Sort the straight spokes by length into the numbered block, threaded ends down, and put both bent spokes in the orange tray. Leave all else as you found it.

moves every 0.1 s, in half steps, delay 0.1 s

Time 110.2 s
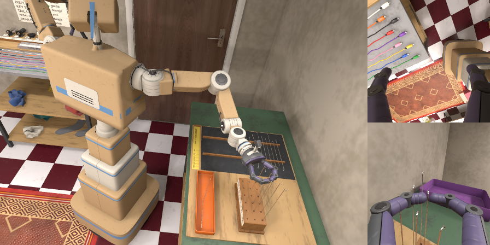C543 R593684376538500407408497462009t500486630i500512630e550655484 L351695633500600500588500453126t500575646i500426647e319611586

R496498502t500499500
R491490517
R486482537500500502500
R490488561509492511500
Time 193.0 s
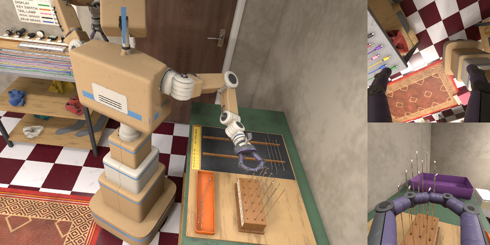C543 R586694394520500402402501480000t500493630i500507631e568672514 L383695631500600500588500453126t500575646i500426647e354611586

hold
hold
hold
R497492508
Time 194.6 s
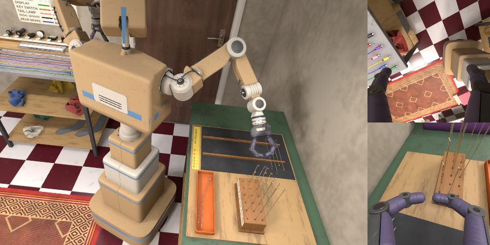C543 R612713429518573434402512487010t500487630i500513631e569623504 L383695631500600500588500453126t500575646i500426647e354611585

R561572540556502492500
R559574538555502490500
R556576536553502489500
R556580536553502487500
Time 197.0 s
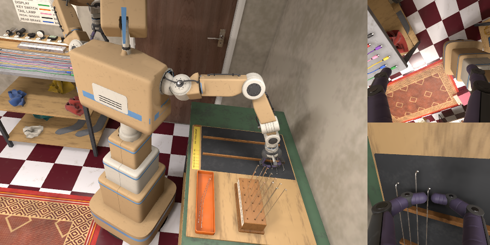C543 R636752448532595498405532508001t500492630i500509631e582640463 L384695631500600500588500453126t500575646i500426647e354611586

Rt500499500i500499499
Rt500501498i500496497
R498496500t500503497i500493495
R498494500t500505496i500491495
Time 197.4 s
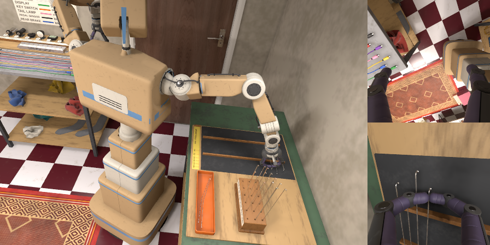C543 R636752448532595498406532508000t500493629i500506629e582640463 L384695631500600500588500453126t500575646i500426647e354611586

R494488500500500506500i500494497
R488478501501500518500t500505497i500493496
R480472501502500528500t500503499i500496498
R476470502502500532500t500502500i500498499
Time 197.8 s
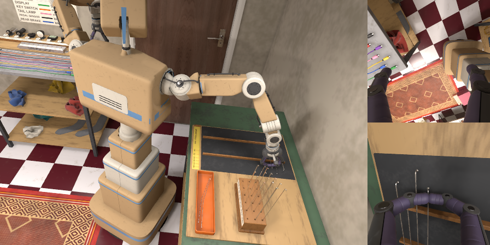C543 R634750448524597498403524508000t500493628i500505629e582639463 L384695631500600500588500453126t500575646i500426647e354611586

R478474499502500526500i500497499
hold
hold
hold
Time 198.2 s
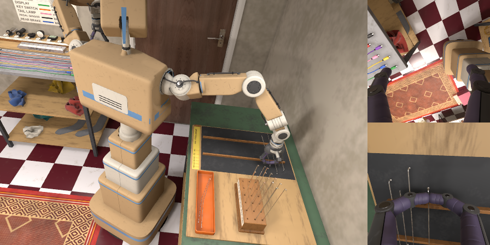C543 R631746448510600499401510508000t500494629i500505630e582638463 L384695631500600500588500453126t500575646i500426647e354611586

R488476493490496503500
R477454483480494505500
R464432476468494506500
R456418469460494509500
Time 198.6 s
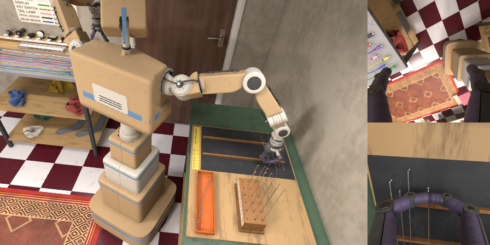C543 R627739445508599487400508504000t500494629i500505630e580631471 L384695631500600500588500453126t500575646i500426647e354611586

R450410463457494511500
R447408461455494511500e468456590
R445412461454494507500
R443412460452494505500
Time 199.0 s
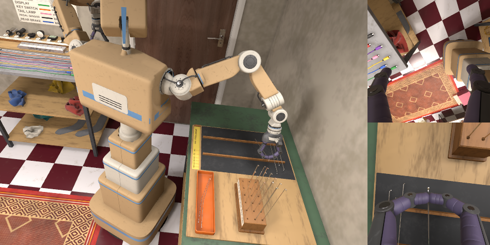C543 R618723438504592462400503498000t500494629i500505630e574621489 L384695631500600500588500453126t500575646i500426647e354611586

R443416460452494501500
R443418460450494499500
R441422458450494497500
R441426454450494497500e459526581
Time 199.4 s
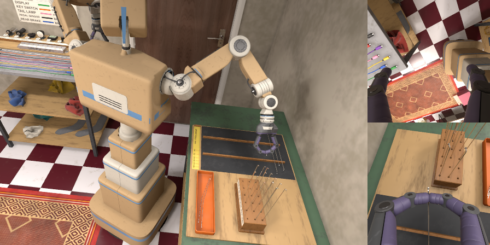C543 R607706429506574433400502493000t500494629i500505630e564621509 L384695631500600500588500453126t500575646i500426647e354611586

R443432452448494495500e467540572
R445436449445492494500
R448444445443492492500
R454452441441492492500
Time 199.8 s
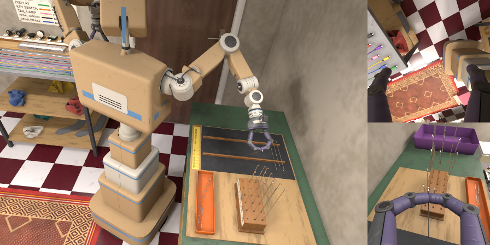C543 R595691419514545412401503486000t500494629i500505630e559632522 L383695631500600500588500453126t500575646i500426647e354611586

R472464436441492490500
R490476435445492490500
R510492443461496492500e525616480
R523500460478498495500t500502499i500496498e522564474
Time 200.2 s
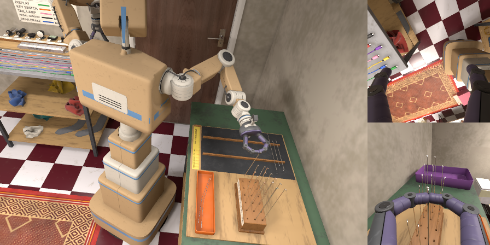C543 R591684407520506402402503480000t500494629i500505630e563659523 L383695631500600500588500453126t500575646i500426647e354611585

R519502479e513526483
hold
R500498498
hold
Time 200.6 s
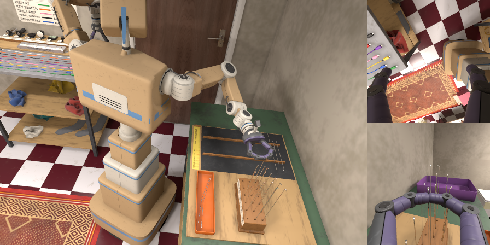C543 R594684403521500402402503479000t500494629i500505630e565662521 L384695631500600500588500453126t500575646i500426647e354611585

hold
R500502498
R502508498
R502512498
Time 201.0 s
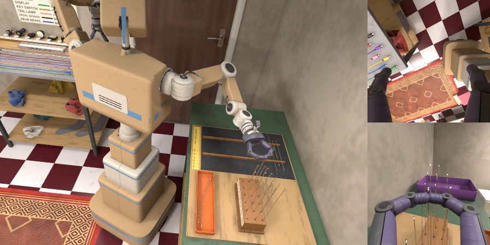C543 R595685403521500402402503479000t500494629i500505630e565663520 L383695631500600500588500453126t500575646i500426647e354611585

R500514498
R498516498
R498518498
R500512498
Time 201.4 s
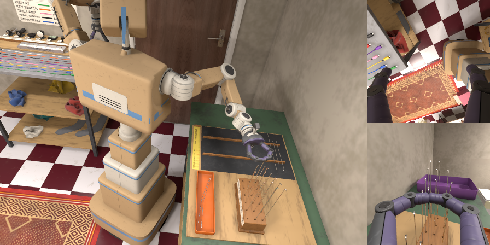C543 R595688403521500402402503479000t500494629i500505630e565666520 L383695631500600500588500453126t500575646i500426647e354611585

hold
hold
hold
R498524498
R498548498
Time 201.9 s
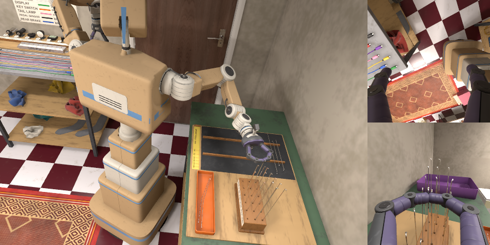C543 R595689403521500402402503479000t500494629i500505630e565668520 L383695631500600500588500453126t500575646i500426647e354611585

R500554498
R500542498
R500524498
hold
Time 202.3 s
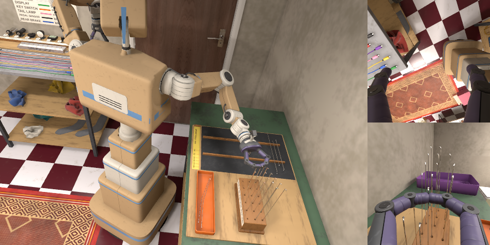C543 R595699403521500402402503479000t500494629i500505630e563675519 L384695631500600500588500453126t500575646i500426647e354611585

hold
hold
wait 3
R500498498
hold
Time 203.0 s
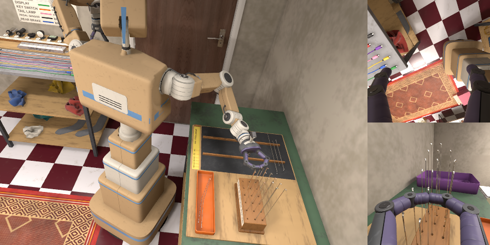C543 R595700403521500402402503479000t500494629i500505630e563675519 L383695631500600500588500453126t500575646i500426647e354611585

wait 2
Rt500501500i500498499
Rt500499500i500499500
Rt500498500i500502500
Rt500495500i500505500
Rt500494500i500508500
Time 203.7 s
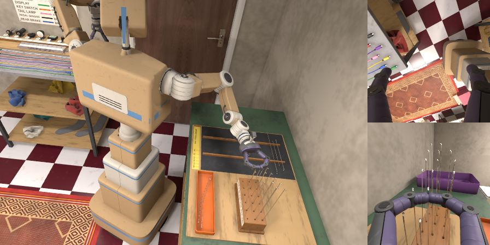C543 R595700403521500402402503479000t500492630i500506630e563675519 L383695631500600500588500453126t500575646i500426647e354611585

hold
hold
hold
R497492508
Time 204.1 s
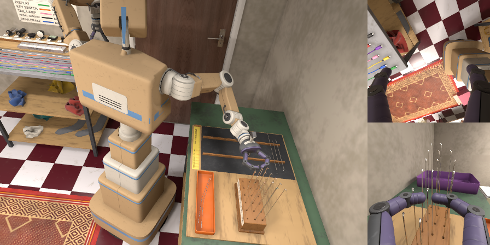C543 R595700403521500402402503479009t500487630i500513630e563675519 L383695631500600500588500453126t500575646i500426647e354611585

R492482529e485476523
R501482550508498501500e480446537
R522494565524496504500e486412533
R545508569540496505500
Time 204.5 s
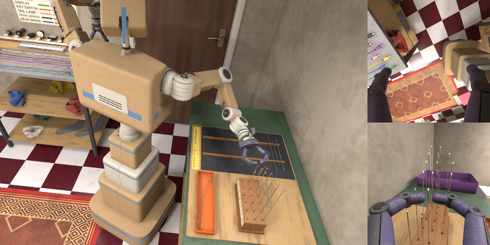C543 R595698410522504403402503478009t500487629i500513630e561664525 L383695631500600500588500453126t500575646i500426647e354611586

R561520572553498507500
R566532566558498504500
R570546556562498502500
R567556542562498500500
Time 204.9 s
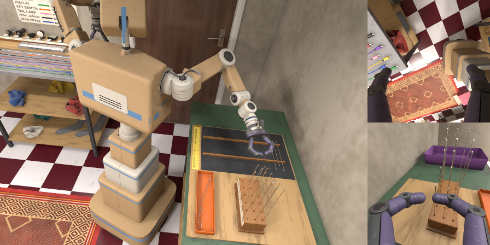C543 R609705427523545414403509479009t500487629i500513630e563641521 L383695631500600500588500453126t500575646i500426647e354611585

R566566532562498498500e547432415
R566572524564500496500
R563578518564500494500
R559578514562502492500
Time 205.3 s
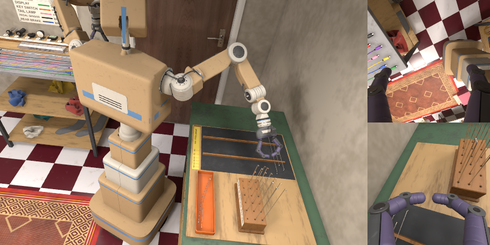C543 R621719433524574437403518485009t500487630i500513630e573630502 L383695631500600500588500453126t500575646i500426647e354611585

R559580514563502490500
R557578514563504488500
R553576517563504488500
R545566517555504488500
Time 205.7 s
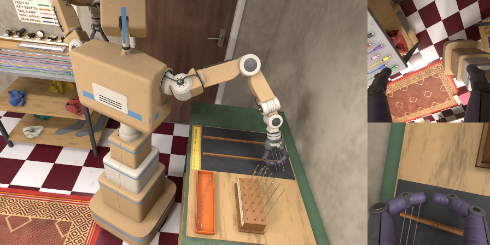C543 R635738438528593478404529499009t500487630i500513630e581634476 L384695631500600500588500453126t500575646i500426647e354611586

R533548516544502491500
R519528511528502492500
R506510504
R500500500504500498500
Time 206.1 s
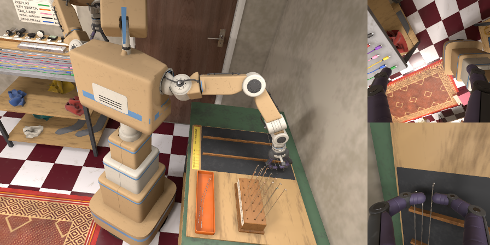C543 R641746441533594497406533507009t500487630i500513630e582640463 L384695631500600500588500453126t500575646i500426647e354611586

hold
R496498498
R496506498
R494522498
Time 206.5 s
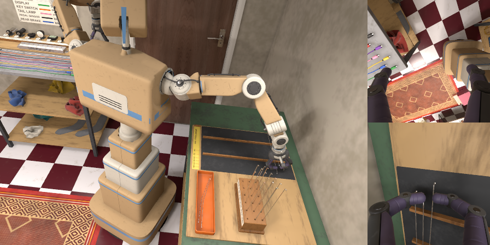C543 R641746441533594498406533507009t500487630i500513630e582641462 L384695631500600500588500453126t500575646i500426647e354611586

R494530498
R496524498
R498512498
R498504500
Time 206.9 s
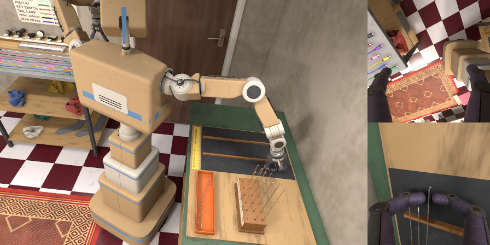C543 R640752441533594498406533507009t500487630i500513630e583645461 L384695631500600500588500453126t500575646i500426647e354611586

hold
hold
R496496498t500505500i500495500
hold
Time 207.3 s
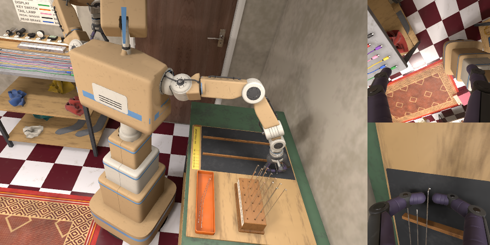C543 R640752441533594498406533507008t500488630i500512630e583645461 L384695631500600500588500453126t500575646i500426647e354611586

Rt500505500i500495500
Rt500504500i500495500
Ri500495500
Rt500499500i500499499
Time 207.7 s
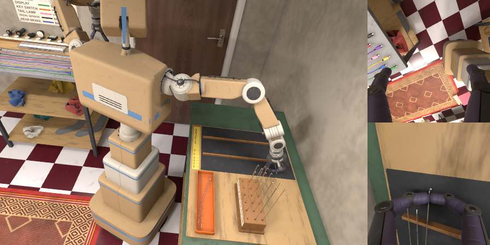C543 R640752441533594498406533507000t500493630i500507631e583645461 L384695631500600500588500453126t500575646i500426647e354611586

Rt500502498i500495497
Rt500503497i500494496
Rt500504498i500493497
Rt500505498i500492496
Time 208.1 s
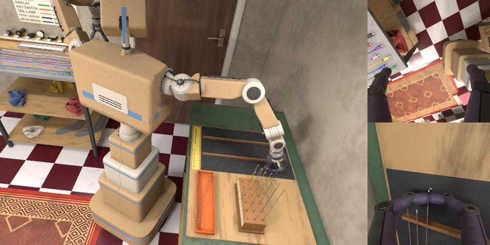C543 R640752441533594498406533507000t500493630i500506630e583645461 L384695631500600500588500453126t500575646i500426647e354611586

Rt500505497i500492495
R498494500t500506496i500491494
R494488500500500506500t500507496i500490494
R484478501501500518500
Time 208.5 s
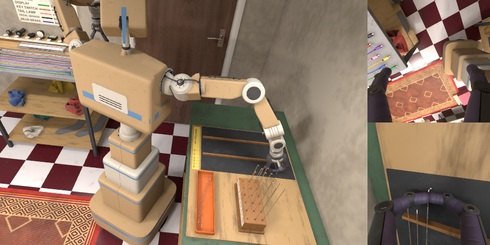C543 R640752441531595498405531507000t500493630i500506631e583644461 L384695631500600500588500453126t500575646i500426647e354611586

R474470502502500528500t500504498i500493496
R466468502502500534500t500503498i500495497
R470474500502500528500
hold
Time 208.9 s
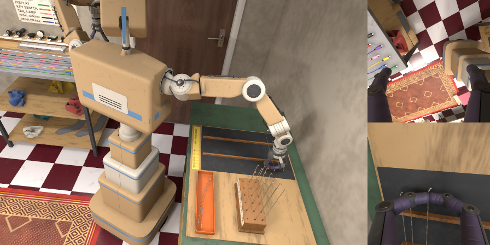C543 R634746441510599499401511508000t500494630i500506631e582642461 L384695631500600500588500453126t500575646i500426647e354611586

hold
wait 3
R496496500
hold
R496494502
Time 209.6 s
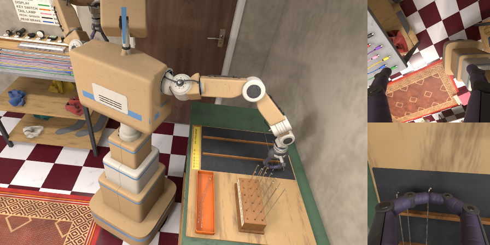C543 R633746441510599499401510508000t500494630i500506631e582642460 L384695631500600500588500453126t500575646i500426647e354611586

hold
hold
hold
R483478489494498502500
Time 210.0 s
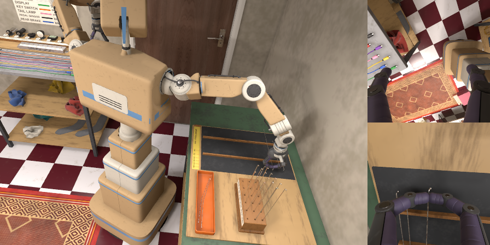C543 R633746442510599499401510508000t500494630i500506631e582642461 L384695631500600500588500453126t500575646i500426647e354611586

R469454478486494503500
R454428467476492506500e487434553
R441412460469492510500e480428565
R437402454465494512500e477436576
